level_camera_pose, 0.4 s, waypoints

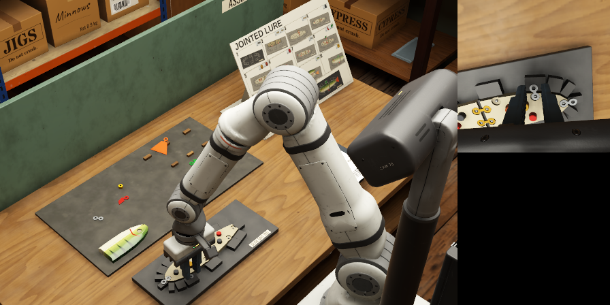R -84 1257 1026, 1 100 0, -76 1 -65, 19. Base. Camera 1312, 0 66 75, 100 0 0
R479814507501600500424501435019 B500500500

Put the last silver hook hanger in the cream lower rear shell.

R465808519501600500402501480029
